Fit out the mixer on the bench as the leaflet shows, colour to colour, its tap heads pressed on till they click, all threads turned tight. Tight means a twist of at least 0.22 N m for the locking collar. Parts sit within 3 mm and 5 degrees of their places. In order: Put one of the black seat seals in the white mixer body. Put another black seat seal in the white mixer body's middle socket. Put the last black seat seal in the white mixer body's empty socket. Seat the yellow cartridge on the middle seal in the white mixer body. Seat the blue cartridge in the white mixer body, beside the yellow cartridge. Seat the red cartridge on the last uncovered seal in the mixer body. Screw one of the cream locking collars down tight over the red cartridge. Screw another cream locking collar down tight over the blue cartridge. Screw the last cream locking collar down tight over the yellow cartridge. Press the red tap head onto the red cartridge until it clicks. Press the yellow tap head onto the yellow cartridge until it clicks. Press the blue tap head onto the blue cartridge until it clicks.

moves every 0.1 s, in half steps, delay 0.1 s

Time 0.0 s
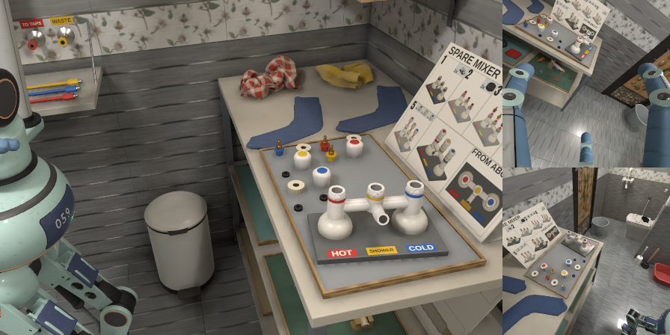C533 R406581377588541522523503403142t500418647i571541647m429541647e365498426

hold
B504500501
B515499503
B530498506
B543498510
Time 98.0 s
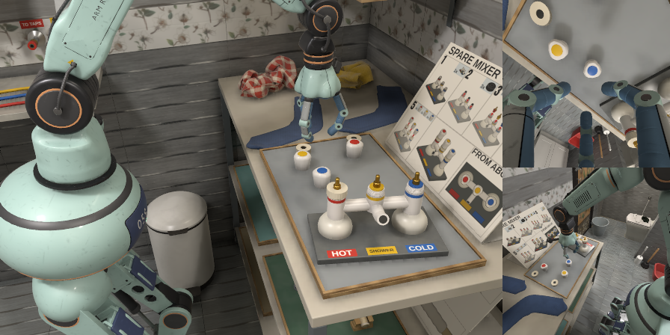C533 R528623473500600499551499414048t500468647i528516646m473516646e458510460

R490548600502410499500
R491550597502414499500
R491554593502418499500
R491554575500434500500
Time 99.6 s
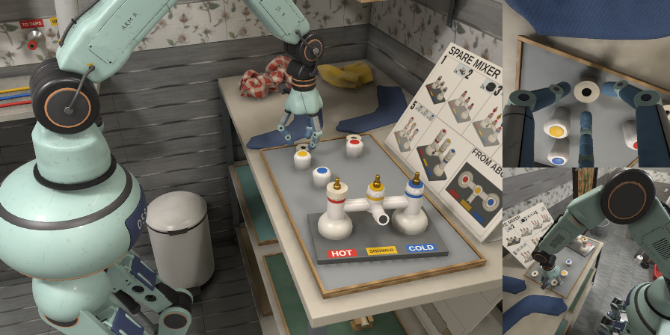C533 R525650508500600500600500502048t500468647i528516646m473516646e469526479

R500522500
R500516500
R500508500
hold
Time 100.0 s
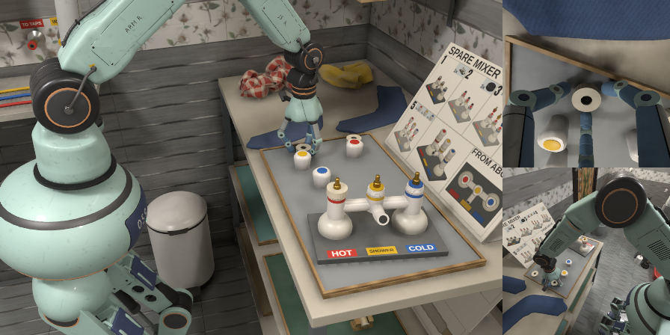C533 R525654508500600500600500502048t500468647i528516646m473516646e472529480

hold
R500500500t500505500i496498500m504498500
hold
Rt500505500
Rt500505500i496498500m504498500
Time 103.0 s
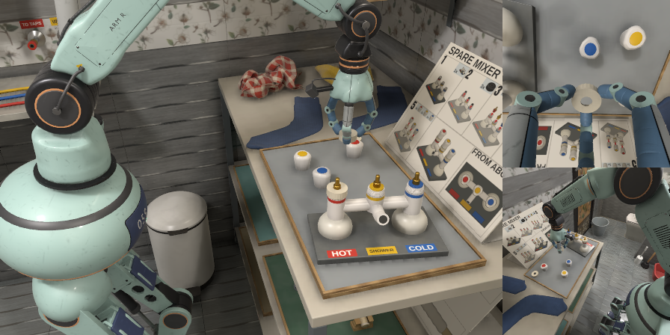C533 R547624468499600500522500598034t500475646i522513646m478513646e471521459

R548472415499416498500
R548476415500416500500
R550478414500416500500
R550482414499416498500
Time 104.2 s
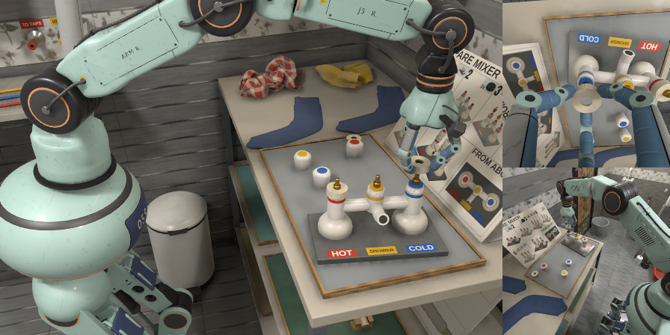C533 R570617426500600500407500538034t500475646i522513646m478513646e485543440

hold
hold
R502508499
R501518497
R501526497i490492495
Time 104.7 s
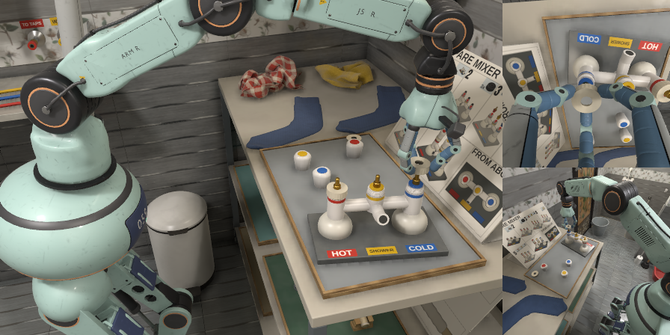C533 R570619426500600500408500538034t500475646i522513646m478513646e486543440

R500530500
R500530500
R498526501
R500522500
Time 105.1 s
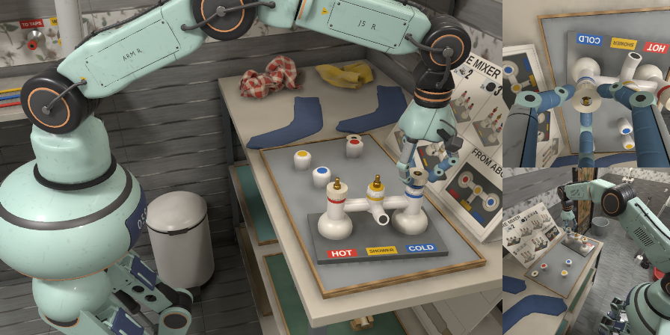C533 R570625426500600500408500538034t500475646i522512646m478513646e486545440

R500516500
R500508500
hold
hold
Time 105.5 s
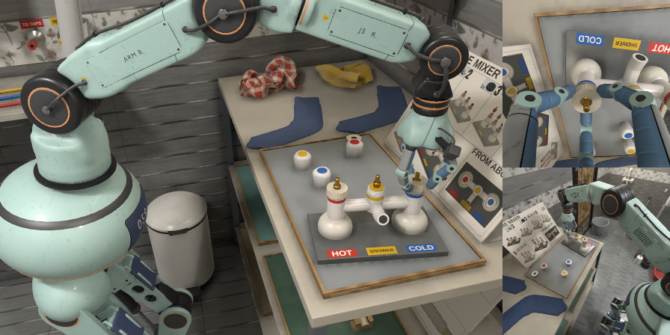C533 R570627426500600500408500538034t500475646i522512645m478513646e487545440

R500502500500546500500t500514494i483490492m518490491
R500502500500592500500t500518492i479488489m523487488
R499502498500608500500t500519492i478487488m523487487
R499502498500610500500
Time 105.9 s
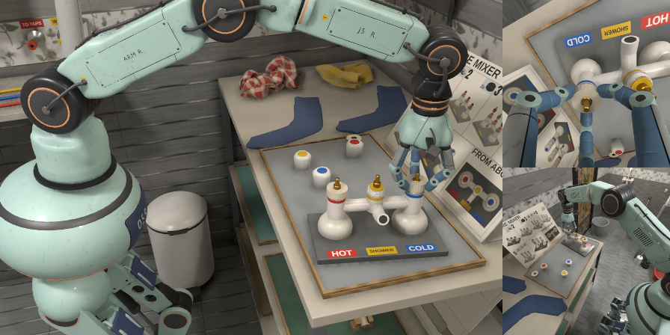C533 R570627426500600500433500574034t500476646i522512645m479513646e487545440

R499502498500610500500m522486487
R500502500501612502500
R500502500501612502500
R500502500500610500500
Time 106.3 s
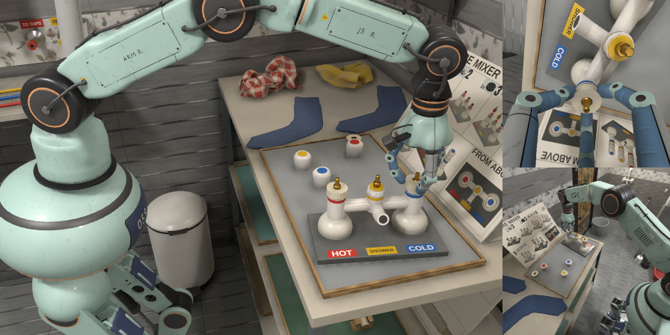C533 R570628426500600500509500600033t500476646i522512645m479513646e487545440

R500502500500610500500
R500502500501612502500
R502502499501612502500
R502502499500612500500
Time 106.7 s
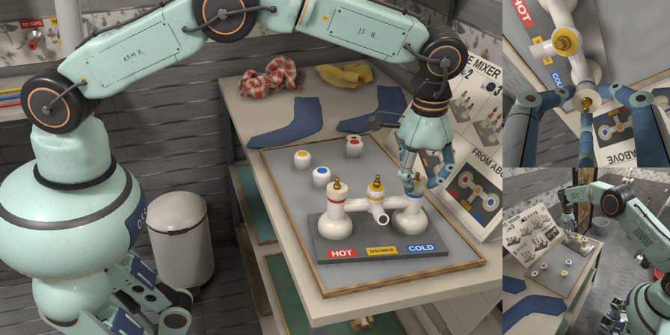C533 R570628426500600500580500560033t500476646i522512645m479513646e487545440

R500502500500610500500
R500502500500612500500i477488488m521486488
R502502499500610500500
R502502499498610501500
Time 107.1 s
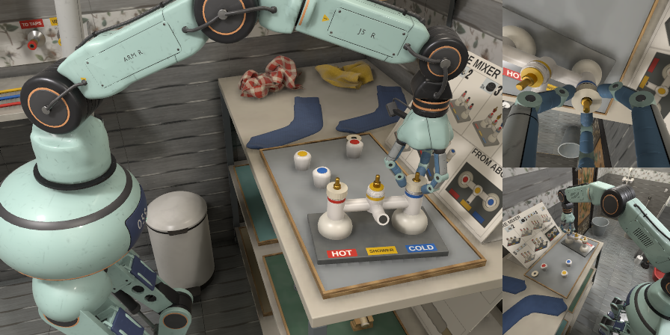C533 R570628426500600500598500481033t500476646i522512645m479513645e487546440

R502502499498610501500
R502502499500610500500
R501502497500610500500
R501502497498610501500
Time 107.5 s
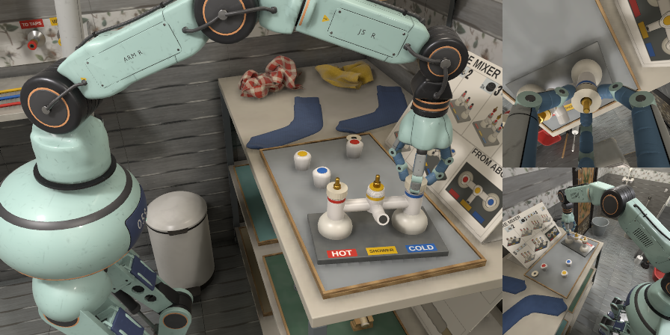C533 R570628426500600501553501415033t500475646i522512645m479512645e487546440

R502502499498612501500
R502502499500610500500
R501502497500610500500
R499502498498610501500
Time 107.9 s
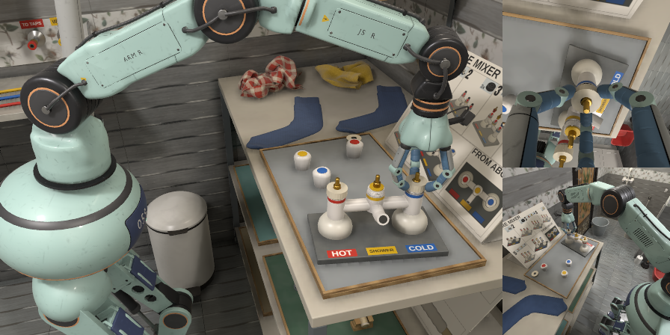C533 R570628426500600501473501404033t500475646i522512645m479512645e487546440

R499502498498612501500
R501502497498612501500
R501502497498612501500
R499502498501604502500
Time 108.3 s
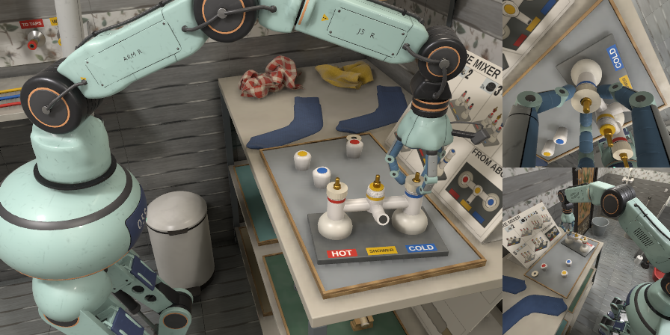C533 R570628426500600500410500456033t500476646i521513645m478512646e487545440

R499502498501564502500
R499502498500524500500
hold
Ri479487489
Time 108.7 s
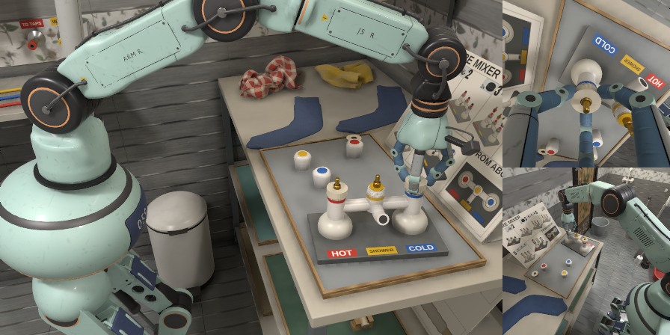C533 R570628426501600500400501494033t500475646i521513645m478512646e486545440

Rt500514494i484490492m517490491
Rt500505498i494497498m506496498
R499500498t500499500i501500500m499500500
R500500500499498503500t500497500i503502500m498502500
R500500500499490503500t500496500i504502500m497502500
R500502500500452500500i503502500
R500500500502412499500i501501500
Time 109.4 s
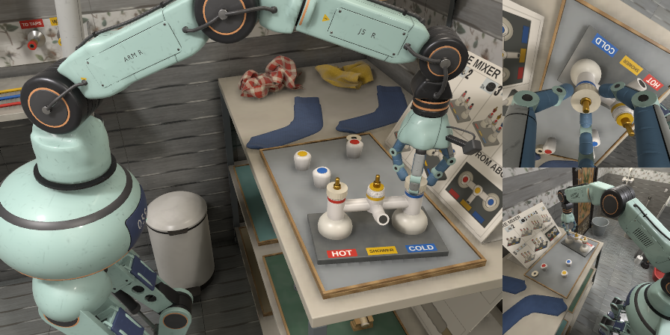C533 R570628426500600500401500487041t500471646i524514645m475514646e487546440

R500498500502392499500t500498500i501501500m498501500
R502500499500390500500i501501501m498501500
R500500500499390498500t500498500i502501501m498501500
R500500500502392499500
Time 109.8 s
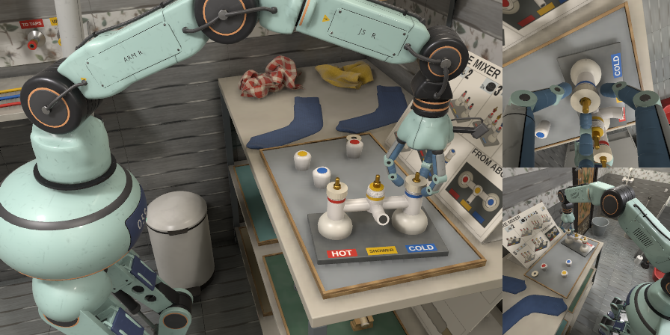C533 R570628426500600500440500420045t500469646i526515646m473515646e487546440

R500500500502390499500m499501500
R500502500500388500500
R500500500500390500500
R500500500500390500500
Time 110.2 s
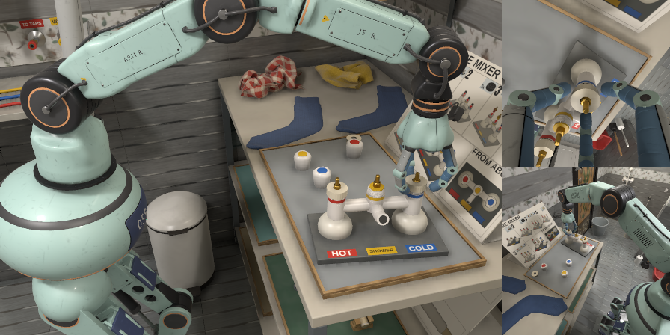C533 R570628426500600500519500402047t500468646i527516646m472516646e487546440

R500500500502390499500
R500500500502390499500
R500500500500390500500
R500500500499392498500
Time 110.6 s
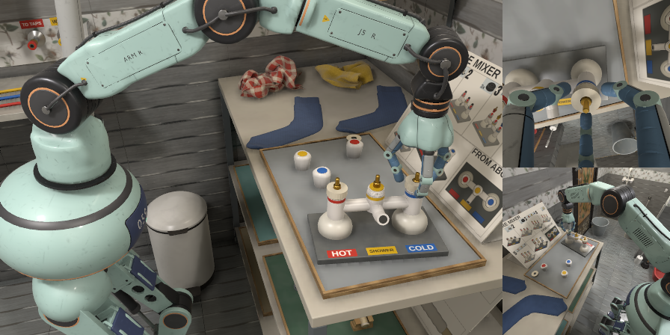C533 R570628426500600500585500448047t500468646i527516646m472516646e487546440

R500500500500390500500
R500500500500390500500
R500500500500390500500
R500500500500392500500
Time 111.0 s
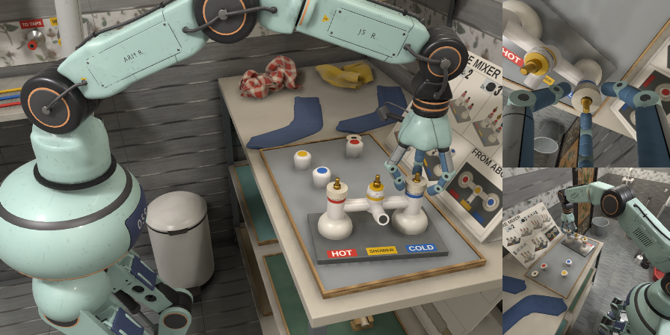C533 R570628426500600500596500528047t500468646i527516646m472516646e487546440

R500500500500390500500
R500500500502388499500
R500500500502390499500
R500500500500390500500
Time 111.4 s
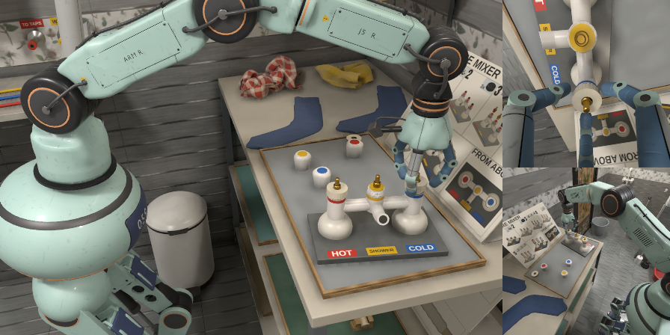C533 R570628426500600500545500589047t500468646i527516646m472516646e487546440

R500500500500390500500
R500500500500390500500
R500500500499390498500
R500500500501390497500
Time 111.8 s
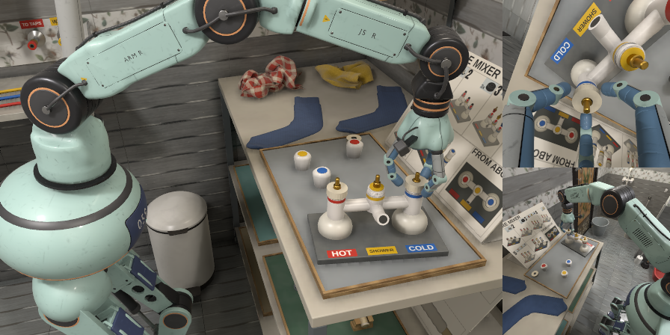C533 R570628426500600500465500594047t500468646i527516646m472516646e487546440

R500500500502390499500t500505499i494496498m506497498
R500500500500398500500t500504500i497498500m503498500
R500500500500436500500i497498501m503498501
R500500500500476500500t500503501i498499501m502499501
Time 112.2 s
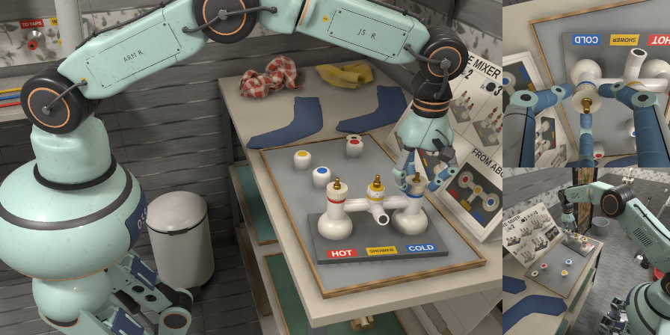C533 R570628426500600500410500543040t500472646i524514646m475514646e487546440

Rt500504501i497498501m503498501
R500500500500508500500t500504500i495497500m504498500
R500500500500546500500t500501500i498499500m501500500
R500502500500588500500t500508496i489494495m510494495
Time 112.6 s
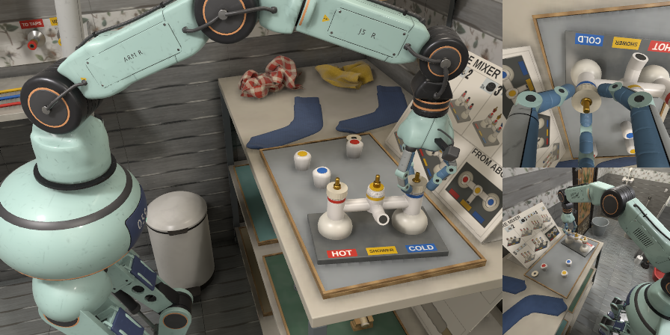C533 R570628426500600500410500544037t500474647i523512647m476514647e487546440

R500502500500606500500t500515493i480490489m519488490
R500500500498610501500t500519491i475487485m524484486
R500500500498610501500
R502500499500610500500i476488487
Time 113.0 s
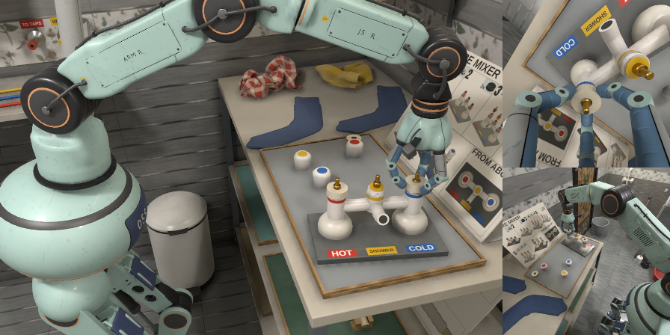C533 R570628426500600500468500595033t500476646i521511646m478514646e487545440

R502498499500610500500i476489487
R502498499500612500500m522484488
R502498499500612500500
R502498499500612500500
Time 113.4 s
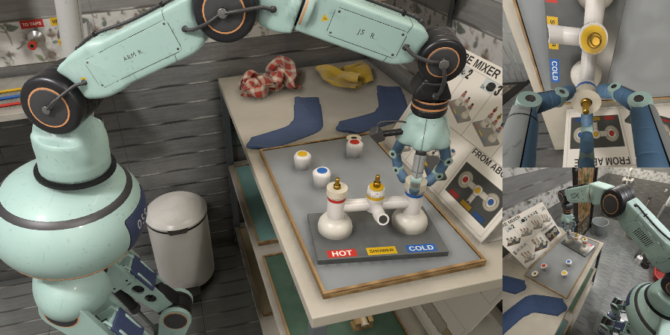C533 R570628426500600500549500587033t500476646i521511646m479514646e487545440

R502498499500610500500
R501498497501610502500
R501498497501612502500
R501498497498610501500i475490487m521484488
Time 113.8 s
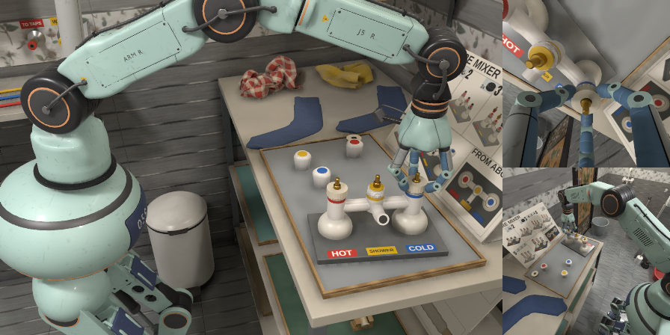C533 R570628426500600500597500523033t500476646i521511646m478513646e487545440

R501498497498612501500
R501498497500612500500
R500498496500610500500
R500498496500610500500
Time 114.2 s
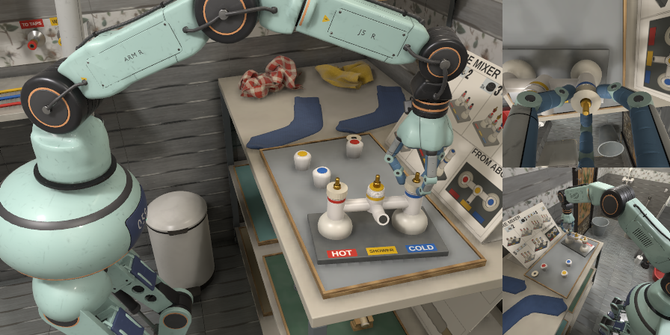C533 R570628426500600500582500443033t500476646i521511646m478513646e487546440

R498498496500610500500
R498498496500612500500
R499500498501612502500
R499498498501612502500
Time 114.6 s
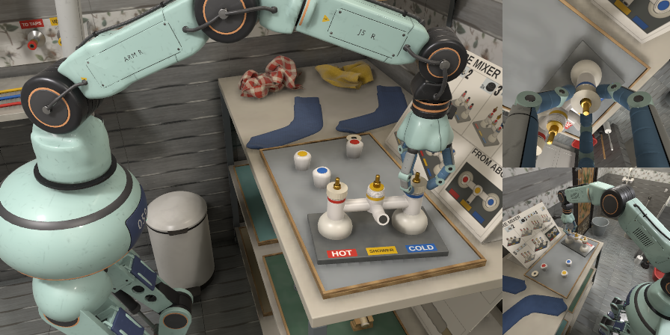C533 R570628426500600500514500401033t500476646i521511646m478513646e487545440

R499498498498612501500
R497498499498612501500
R497498499500610500500
R497500499500608500500
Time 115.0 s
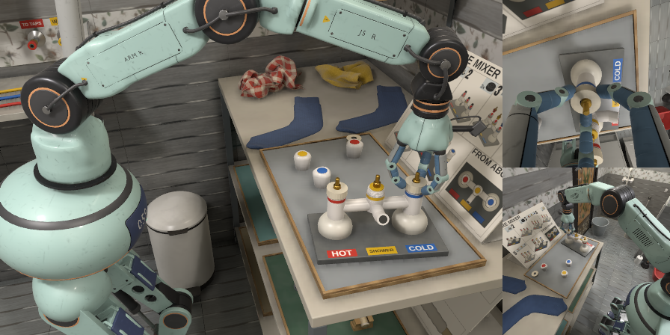C533 R570629426500600500436500424033t500475646i521512646m478513646e487546440

R498498501500612500500i476490487m522484487
R498498501500604500500
R500498500500564500500
R500498500500522500500
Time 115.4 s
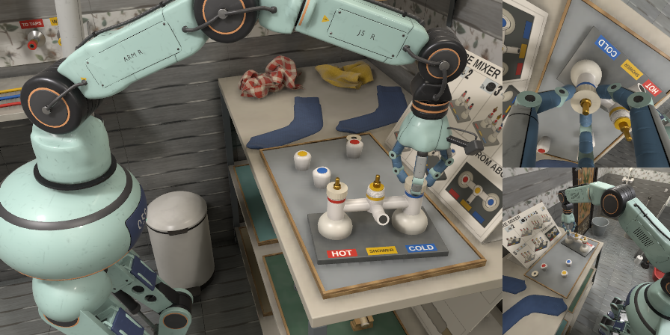C533 R570629426500600500401500489033t500476646i520512646m477512646e487545440

R500498500500504500500
hold
Rt500514494i482492491m517488491
Rt500505499i494497498m506496498
R501498502500498500500t500499500i501500500m499500500
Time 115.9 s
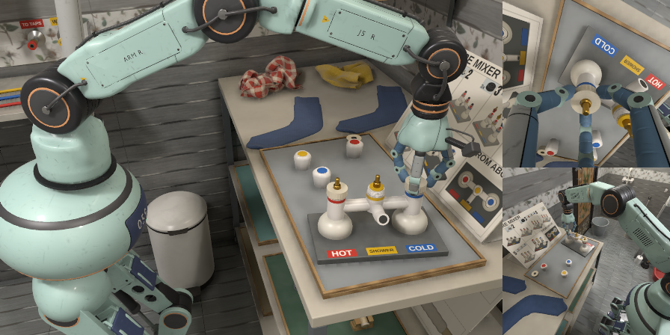C533 R570629426500600500400500494033t500476646i520512646m477512646e487545440

Rt500497500i503502500m498501500
R498500501500492500500t500495500i504502500m496502500
R498500501500454500500
R500500500500412500500m498501500
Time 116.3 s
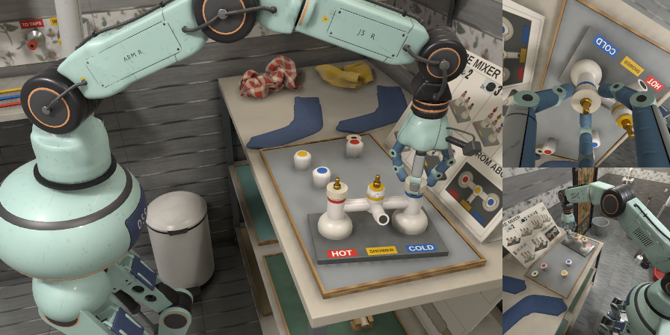C533 R570628426500600500401500486041t500471646i524514646m474514646e487545440

R500500500500392500500i503502500
R500502500500390500500t500499500m500501500
R500500500500390500500t500499500
R500500500500390500500
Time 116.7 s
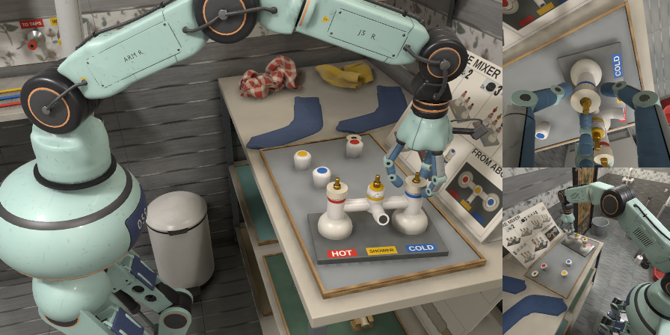C533 R570628426500600500440500420046t500469646i527516646m473515646e487546440

R500500500502392499500t500499500i501500500
R500500500502390499500
R500500500500390500500
R500500500500390500500
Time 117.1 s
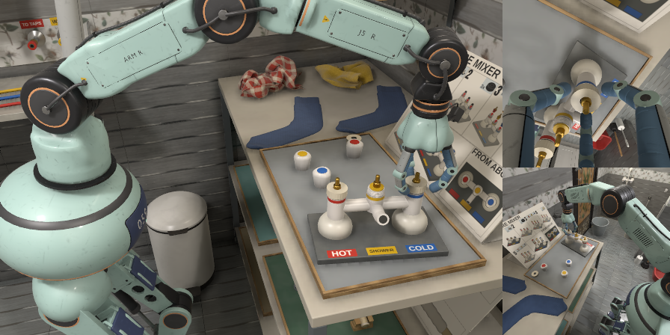C533 R570628426500600500519500402047t500468646i527516646m473516646e487546440

R500500500502392499500
R499500498502390499500
R500500500500390500500
R500500500499390498500
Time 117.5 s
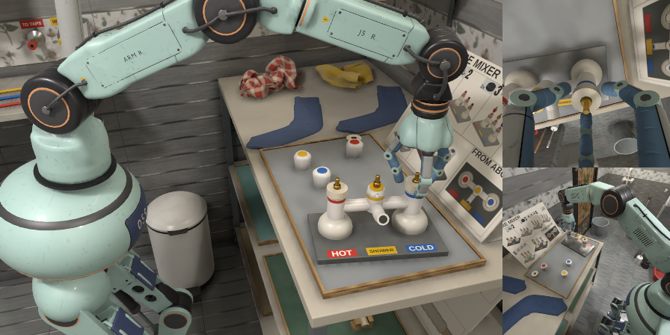C533 R570628426500600500585500447047t500468646i528516646m473516646e487546440

R500500500500390500500
R500500500500388500500
R500502500500390500500
R500500500500390500500
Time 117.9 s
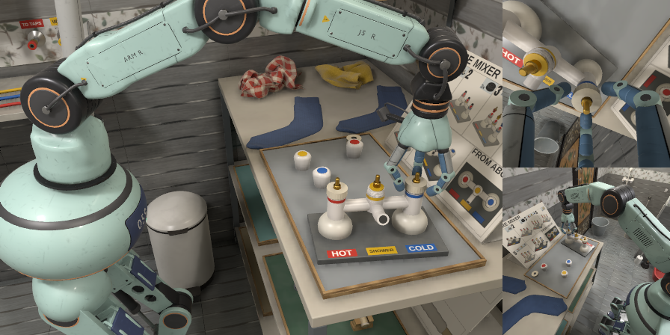C533 R570629426500600500593500537047t500468646i528516646m473516646e487546440

R500500500500390500500
R500500500502390499500
R500500500502390499500
R500500500500390500500
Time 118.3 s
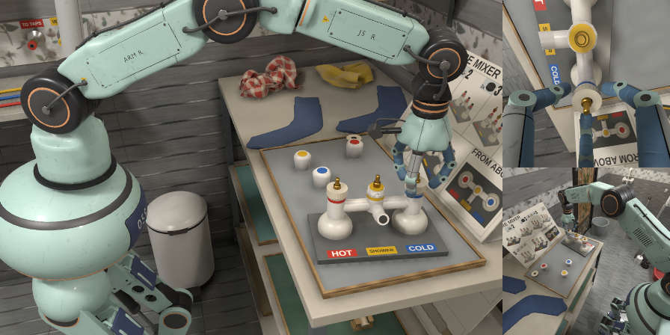C533 R570628426500600500545500589047t500468646i528516646m473516646e487546440

R500500500500390500500
R500500500500390500500
R500500500499390498500
R500500500501392497500i499500500m501500500
